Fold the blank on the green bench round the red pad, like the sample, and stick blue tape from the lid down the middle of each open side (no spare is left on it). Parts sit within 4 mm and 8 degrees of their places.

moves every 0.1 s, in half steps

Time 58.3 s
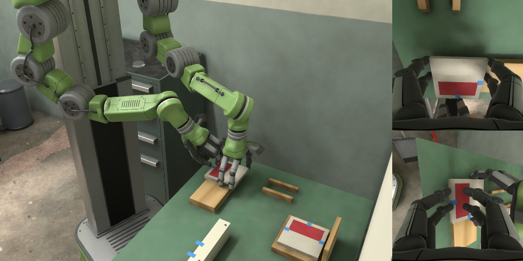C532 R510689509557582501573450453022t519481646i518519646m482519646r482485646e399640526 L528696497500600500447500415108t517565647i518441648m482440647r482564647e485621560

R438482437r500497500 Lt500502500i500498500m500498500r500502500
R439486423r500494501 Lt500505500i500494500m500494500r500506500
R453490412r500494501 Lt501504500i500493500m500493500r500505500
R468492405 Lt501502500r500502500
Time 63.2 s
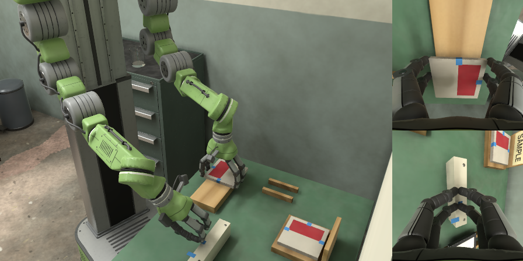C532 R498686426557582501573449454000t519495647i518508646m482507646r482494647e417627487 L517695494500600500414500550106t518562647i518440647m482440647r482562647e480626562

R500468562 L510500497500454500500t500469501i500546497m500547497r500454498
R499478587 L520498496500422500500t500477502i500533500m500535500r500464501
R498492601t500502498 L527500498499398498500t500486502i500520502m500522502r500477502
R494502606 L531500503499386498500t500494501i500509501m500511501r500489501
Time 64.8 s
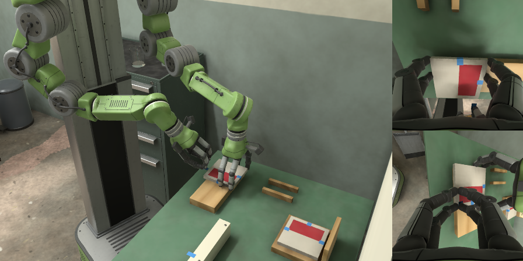C532 R503688506557582500573450455000t519495646i518508646m482508646r482495647e393637527 L528695497500600500448500415105t518563647i518442648m482442647r482563647e485620559

R528510552 Lt500496501i500505501m500507501r500493502
R521506537 Lt500497501i500503500m500504501r500495501
R515504524i500497499 Lt500498501i500501500m500503501r500497501
R507500512 Li500503500m500504501r500496501
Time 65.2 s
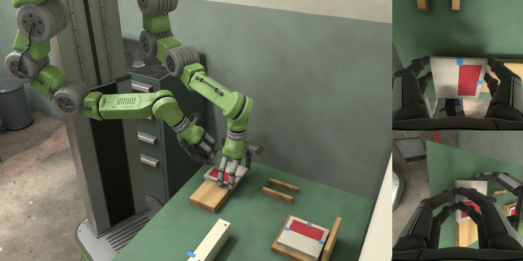C532 R508689513557582501573449455000t519495646i518508646m482508646r482495647e396638527 L528695497500600500447500415107t518564647i518441647m482441647r482563647e485620559

Lt500496501i500506501m500507501r500494501
Lt500493501i500509501m500511501r500490502
Rm500496499 Lt500492501i500512501m500514501r500487502
Lt500491501r500486502
Lt500492501r500487502
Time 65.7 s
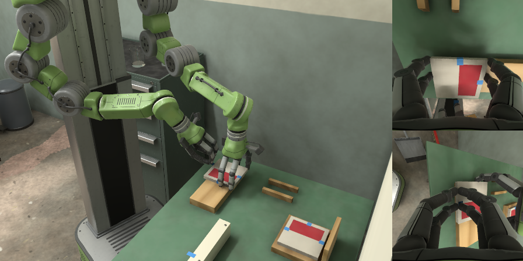C532 R508690513557582501573450455000t519495646i518508646m482508646r482495647e396638527 L528695496500600500447500415105t518563647i518442647m482442647r482563647e485620559

Lt500493501i500509501m500511501r500489502
R499502498 Lt500495501i500506501m500508501r500491502
R499510496501502502500 Lt500496501i500504501m500506501r500493501
R501514494 Lt500497501i500503501m500505501r500494501
R503512497 Lm500504501r500495501
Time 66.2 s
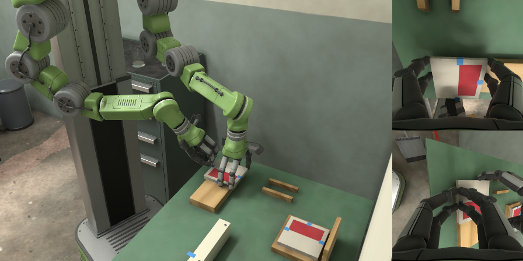C532 R508692512556583501573450454000t519495646i518508646m482508646r482495647e397638527 L528696497500600500448500415106t518564647i518441647m482441647r482563647e485620559

R503508497 Li500505501m500506501
R502506499 Lt500495501i500507501m500509501r500492502
R498506501 Lt500493501i500510501m500511501r500490502
R498504501 Lt500492501i500512501m500513501r500487502
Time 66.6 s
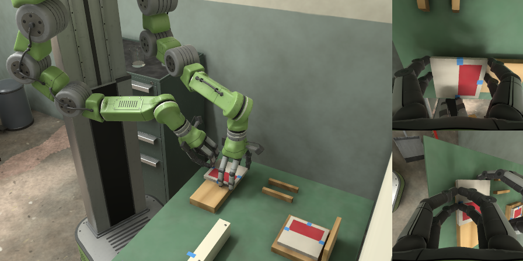C532 R508693512557582501573450454000t519495646i518508646m482508646r482495647e397638527 L528695497500600500448500415106t518563647i518442648m482442647r482563647e485620559

hold
R498504501 Li500510501
Lt500494501i500508501m500510501r500489502
Rt500499500i500501500m500499500r500491499 Lt500495501i500506501m500508501r500491502
Rr500492499 Lt500496501i500505501m500507501r500492502
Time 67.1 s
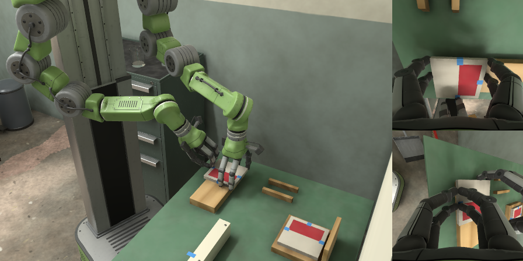C532 R509693512557582501573450454000t519494646i518508646m482508646r482492646e397638527 L528695497500600500447500415106t518563647i518442648m482442647r482563647e485620559

Rm500500501r500492499 Li500504501m500506501r500493502
Rm500500501r500489500 Lt500496501i500505501r500494501
Rt500501500i500499500m500501500r500487501 Lt500495501i500507501m500508501r500492501
Rm500500499r500489502 Lt500494501i500510501m500511502r500490502
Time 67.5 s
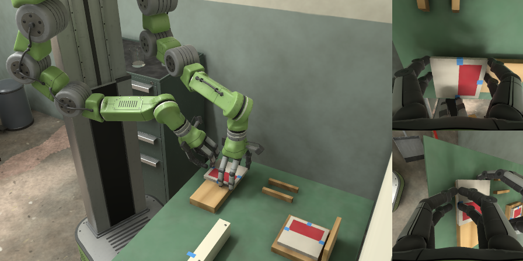C532 R508693512557582501573450454000t519494646i518509646m482508646r482479646e397638527 L528695497500600500448500415106t518563647i518442648m482441647r482563647e485620559

Rm500500499 Lt500493501m500512501r500489502
Rm500499500 Lm500511501
Rm500500501 Li500509501
Lt500494501i500508501m500510501r500490502
hold
Lt500495501i500507501m500508501r500491502
hold
R497500503 Li500506501r500492502
R497494505
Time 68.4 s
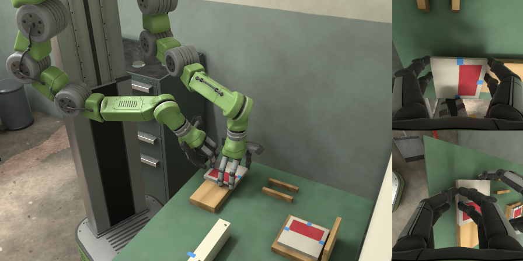C532 R508693512557582501573450454000t519494646i518509647m482509646r482475648e397638527 L528695497500600500447500415106t518563647i518442648m482442647r482563647e485620559

R492494509m500499500
R489498512r500499500
R489508509r500498500 Lt500494501i500508501m500509501r500490502
R493514504
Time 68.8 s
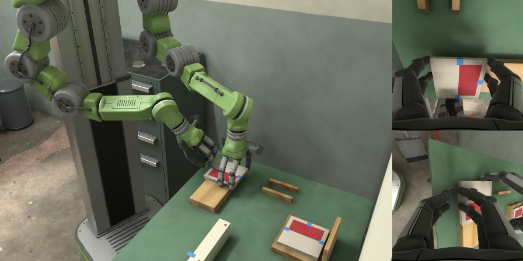C532 R507693514557582501573450454000t519494646i518509647m482508646r482474648e396638527 L528695497500600500447500415106t518563647i518442648m482442647r482563647e485620559

R494518502
R497516503r500499499
R498510501
R498504501
